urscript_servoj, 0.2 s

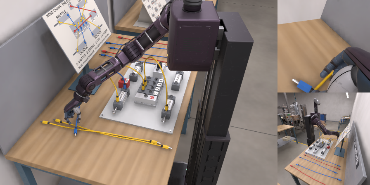R joints 40 12 -62 65 31 -45 45, 543 42 913, -12 27 -95, 98 18 -7, 14, tips 12 20 104, 13 58 105, 5 36 62, -8 34 56, -18 33 50. Torso joints 870. Base. Camera 185 932 1839, 4 -77 -64, -100 -5 -1
servoj([0.6910, 0.2029, -1.0739, 1.1297, 0.5342, -0.7807, 0.7858])
rq_move(209)
set_thumb([0.012, 0.020, 0.104])
set_index([0.013, 0.058, 0.105])
set_middle([0.005, 0.036, 0.062])
set_ring([-0.008, 0.034, 0.056])
set_little([-0.018, 0.033, 0.050])
set_torso([0.870])
set_base([0.000, 0.000, 0.0000])

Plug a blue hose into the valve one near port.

servoj([0.6763, 0.1575, -1.0811, 1.0619, 0.4701, -0.7516, 0.8080])
set_thumb([0.013, 0.020, 0.104])
set_ring([-0.008, 0.034, 0.055])
set_base([0.000, 0.000, -0.0001])
